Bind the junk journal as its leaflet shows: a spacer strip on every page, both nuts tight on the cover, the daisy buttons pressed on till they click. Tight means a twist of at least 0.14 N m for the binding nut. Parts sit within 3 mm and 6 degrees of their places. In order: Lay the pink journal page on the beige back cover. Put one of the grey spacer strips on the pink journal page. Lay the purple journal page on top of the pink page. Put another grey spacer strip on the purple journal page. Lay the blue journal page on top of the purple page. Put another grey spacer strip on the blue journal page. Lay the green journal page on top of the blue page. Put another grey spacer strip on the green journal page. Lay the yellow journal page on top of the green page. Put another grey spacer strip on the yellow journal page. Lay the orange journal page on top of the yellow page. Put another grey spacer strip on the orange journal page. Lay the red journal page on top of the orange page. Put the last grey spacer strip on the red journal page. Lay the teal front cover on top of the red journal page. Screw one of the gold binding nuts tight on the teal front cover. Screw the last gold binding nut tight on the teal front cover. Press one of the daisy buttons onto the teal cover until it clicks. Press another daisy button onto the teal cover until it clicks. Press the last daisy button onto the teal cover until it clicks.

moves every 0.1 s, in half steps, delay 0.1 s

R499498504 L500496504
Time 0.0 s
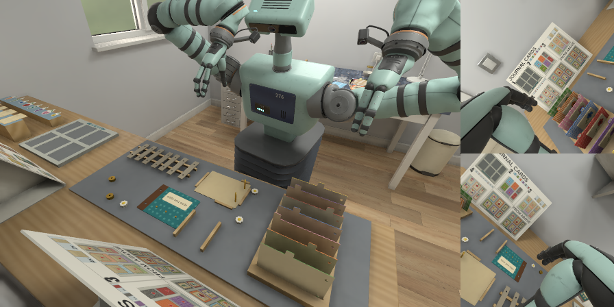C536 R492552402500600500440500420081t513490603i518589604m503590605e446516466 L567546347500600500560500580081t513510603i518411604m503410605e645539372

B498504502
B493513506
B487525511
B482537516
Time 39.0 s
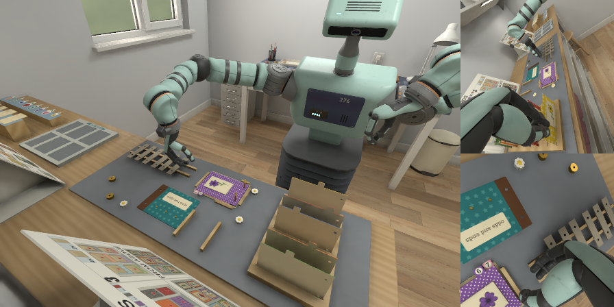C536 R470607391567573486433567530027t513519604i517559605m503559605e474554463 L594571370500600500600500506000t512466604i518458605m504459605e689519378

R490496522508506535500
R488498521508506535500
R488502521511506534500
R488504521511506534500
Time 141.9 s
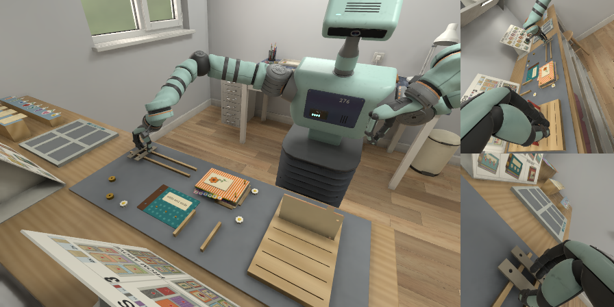C536 R424617423497600501412497548027t513519604i518559605m504559605e474554479 L594571369500600500600500506000t512466604i518458605m504459605e689519378

R503522503
R502516501
R504506501
hold
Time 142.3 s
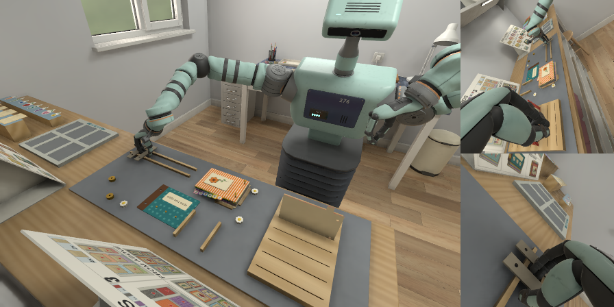C536 R424622423498600501413498549027t513519604i518559605m504559605e474556478 L594571369500600500600500506000t512466604i518458605m504459605e689519378

R501496503
hold
Rt500504500i500498500m500497500
Rt500506500i500496500m500495500
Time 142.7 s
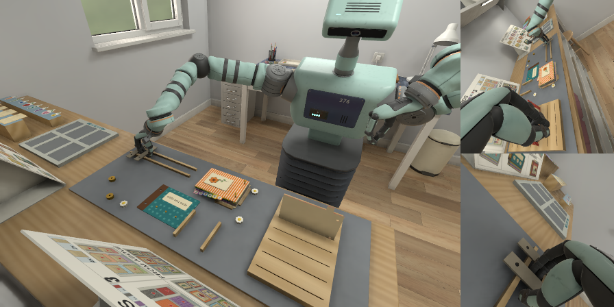C536 R424623424498600501413498549027t513519604i518559605m504559605e474556478 L594571370500600500600500506000t512466604i518458605m504459605e689519378

Rm500495500
Rt500505500i500496500m500496500
Rt500501500i500501500m500499500
Rt500505498i500498499m500499499
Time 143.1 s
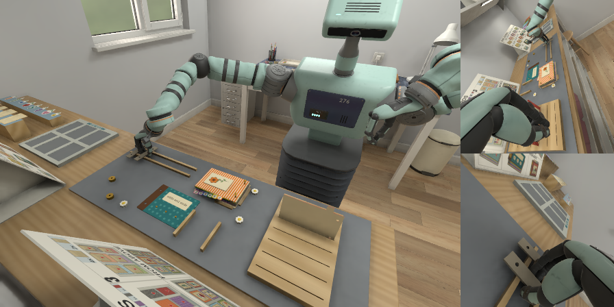C536 R424623424498600501413498549018t513524605i518555605m504554605e474556478 L594571369500600500600500506000t512466604i518458605m504459605e689519378

R502492501
R502476501t500506498i500496499m500497499
R506456500t500504499
R521442491
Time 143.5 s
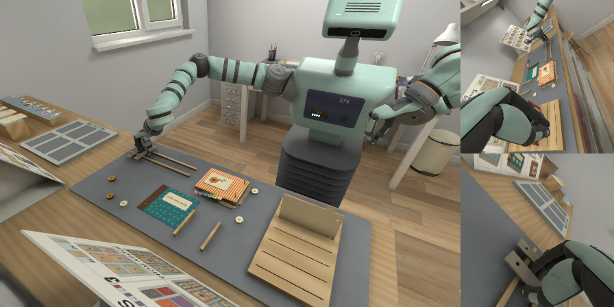C536 R424621424498600501413498549017t513525604i518555605m504554605e474555478 L594571369500600500600500506000t512466604i518458605m504459605e689519378

R540438479i500497500
R565460465
R584484453
R592496449
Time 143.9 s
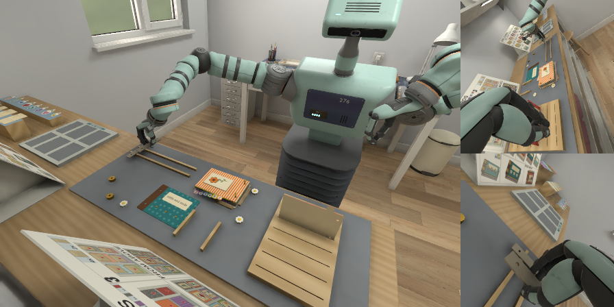C536 R432610419498600501413498549017t513525604i518554605m504554605e474551478 L594571370500600500600500506000t512466604i518458605m504459605e689519378

R592498449
R592498449
R592496449e506490434
R594498450e512484430
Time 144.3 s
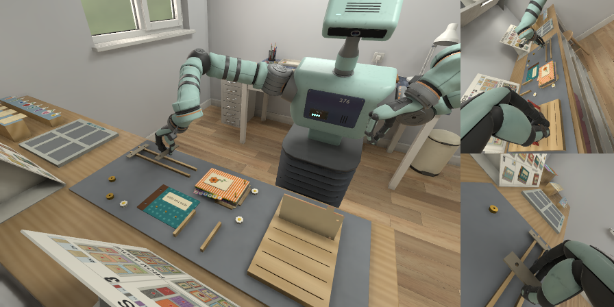C536 R451610407498600501413497549017t513525604i518554605m504554605e475551469 L594571369500600500600500506000t512466604i518458605m504459605e689519378

R594498450e517480427
R592498449e521482427
R592496449e527482423
R591496451e532488422
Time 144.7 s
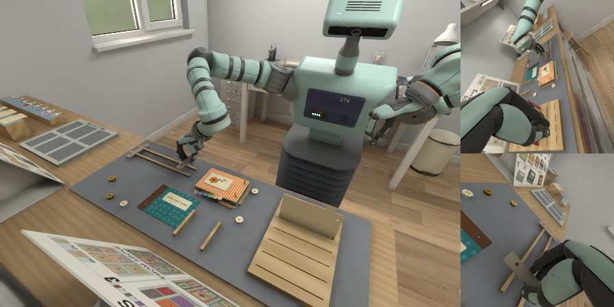C536 R469610397498600501413497549017t513525604i518554605m504554605e478546454 L594571369500600500600500506000t512466604i518458605m504459605e689518378

R589496450
R589496450
R591498451e549494422
R591498451
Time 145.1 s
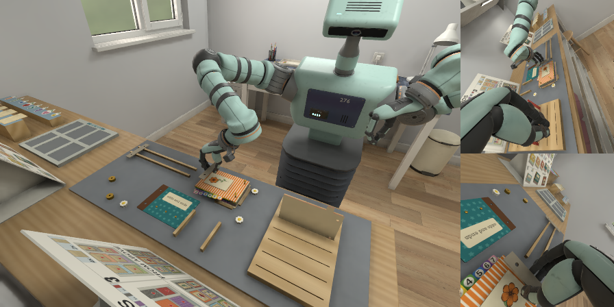C536 R491610384498600501413497549017t513525604i518554605m504554605e486544437 L594571369500600500600500506000t512466604i518458605m504459605e689519378

R586500453
R567508463
R547512477
R523508491
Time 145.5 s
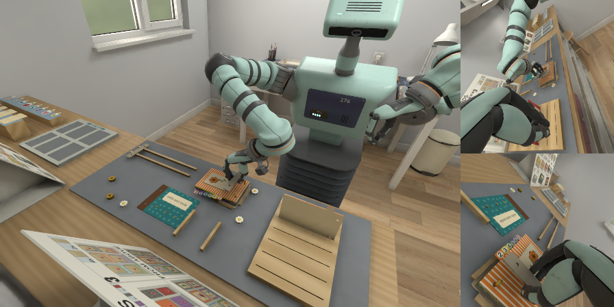C536 R509611374498600502413497549017t513525604i518554605m504554605e497544422 L594571369500600500600500506000t512466604i518458605m504459605e689519378

R504500500
hold
hold
hold
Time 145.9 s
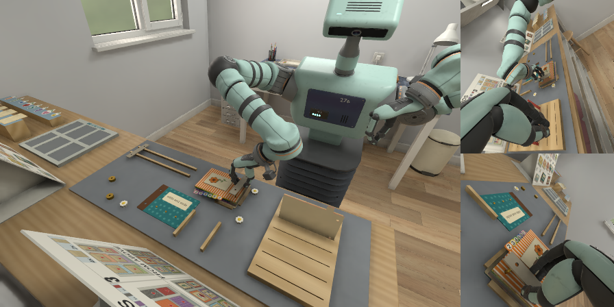C536 R512613372498600501413498549017t513525604i518554605m504554605e498545420 L594571369500600500600500506000t512466604i518458605m504459605e689519378

R501498503
R501500503500498500500
R499502504498494499500
R498504506497492501500
R500504506497492501500
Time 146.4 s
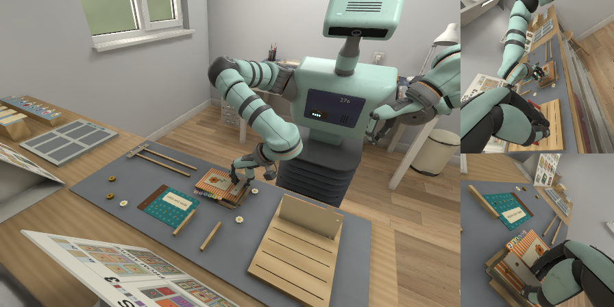C536 R512613372498600501412498547017t513525604i518554605m504554605e498546421 L594571369500600500600500506000t512466604i518458605m504459605e689519378

R500504504497492501500
R499504502
R499506502
R499508502
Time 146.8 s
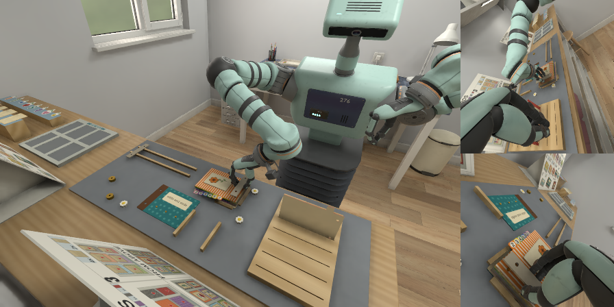C536 R512615373497600499409498542017t513525604i518554605m504554605e497546421 L594571369500600500600500506000t512466604i518458605m504459605e689519378

R499506502
hold
hold
hold
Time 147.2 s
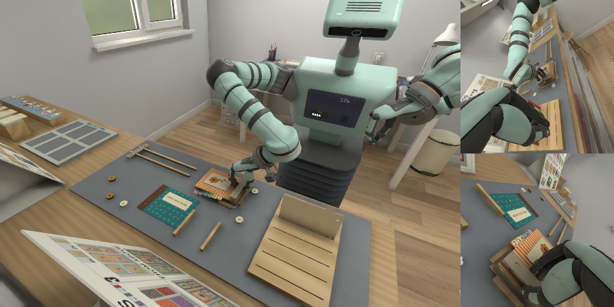C536 R512616373497600499409498542017t513525604i518554605m504554605e497548421 L594571369500600500600500506000t512466604i518458605m504459605e689519378

hold
hold
R499498504
hold
R499498504
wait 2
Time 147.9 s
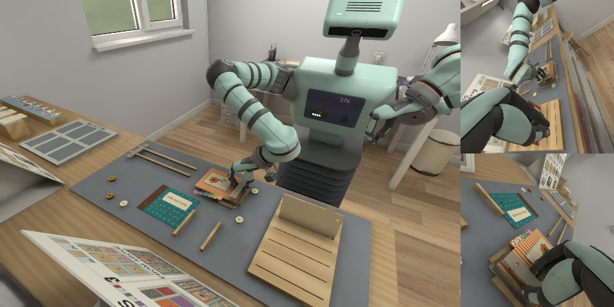C536 R512617373497600499409498542017t513525604i518554605m504554605e497548421 L594571369500600500600500506000t512466604i518458605m504459605e689519378

R501504503
R501508503499502502500
R499506502
R499500502498500499500
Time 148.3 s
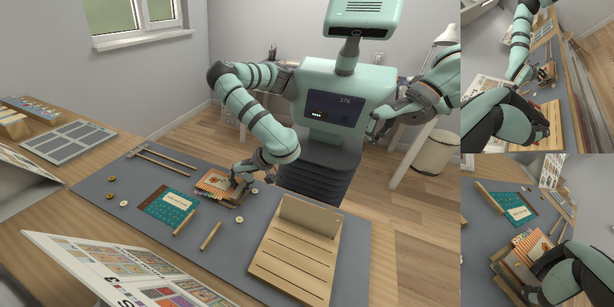C536 R512618373497600499410497543017t513525604i518554605m504554605e497548421 L594571369500600500600500506000t512466604i518458605m504459605e689519378

R501498503
hold
hold
Rt500502500i500499500m500499500
Rt500499500i500501500m500501500
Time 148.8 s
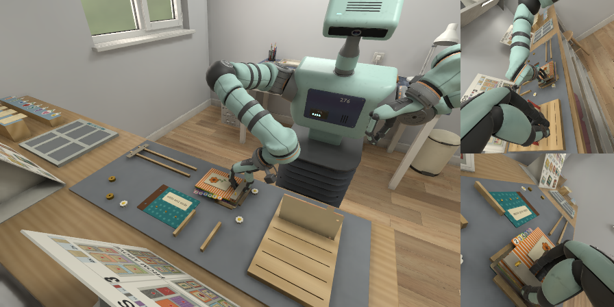C536 R512618373497600499410498543017t513525604i518554605m504553605e497549421 L594571369500600500600500506000t512466604i518458605m504459605e689519378

Rt500499500
Rt500498500i500502500m500502500
Rt500498500i500503500m500503500
Rt500497500i500504500m500504500
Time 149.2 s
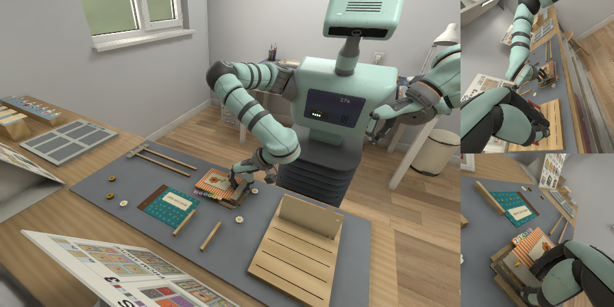C536 R512618373497600499410498543019t513523604i518555605m504554605e497549421 L594571369500600500600500506000t512466604i518458605m504459605e689519378

Rt500499500i500504500
Rm500503500
hold
Rm500502501
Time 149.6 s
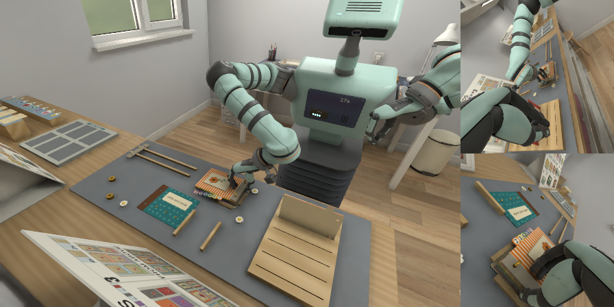C536 R512618373497600499410498543025t513521604i518559605m504558605e497549421 L594571369500600500600500506000t512466604i518458605m504459605e689519378

R499482502498498499500
R499462504495494496500
R499454502489490489500t500499500
R503456499485482484500
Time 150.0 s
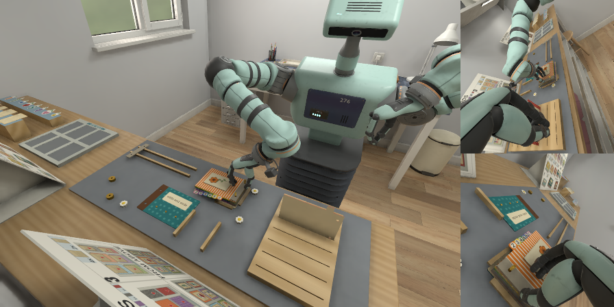C536 R512613373500600496408501540026t513521604i518559605m503560606e496546423 L594571369500600500600500506000t512466604i518458605m504459605e689519378

R501466496482478480500e462506543
R501476496480478480500t500499500
R502482494478478479500
R502484494479478477500
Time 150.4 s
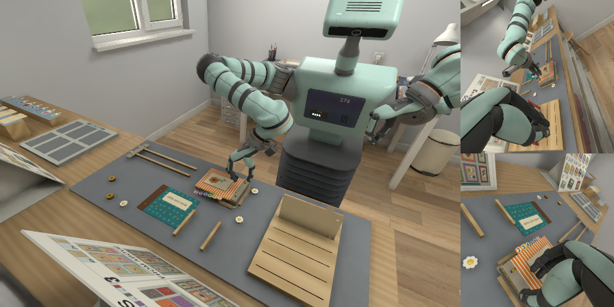C536 R513607371516597483405520523027t513520604i518559605m503560606e488546432 L594571369500600500600500506000t512466604i518458605m504459605e689519378

R502484494479478477500
R502484494480478480500
R502484494480478480500
R502484494478476479500
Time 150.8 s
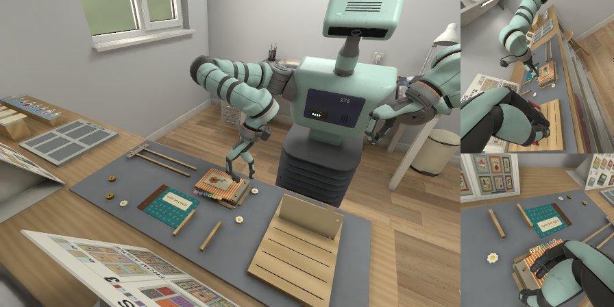C536 R514604369535590472407537503027t513520604i518559605m503560606e481550442 L594571369500600500600500506000t512466604i518458605m504459605e689519378

R505486493477476481500
R505486493477478481500
R507488492475478482500
R511490489474478484500
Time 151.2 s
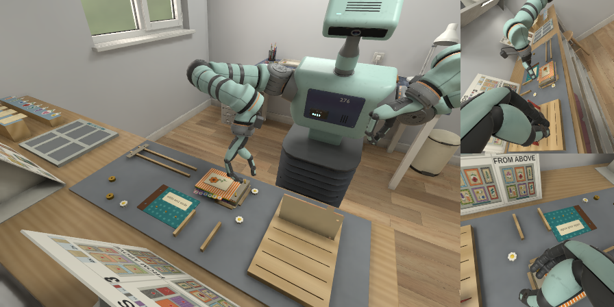C536 R515601367552578466415548480027t513520604i518559605m503560606e477555451 L594571369500600500600500506000t512466604i518458605m504459605e689519378

R513494488473478487500
R516496487471478491500
R520498486470480495500
R520500486467482498500
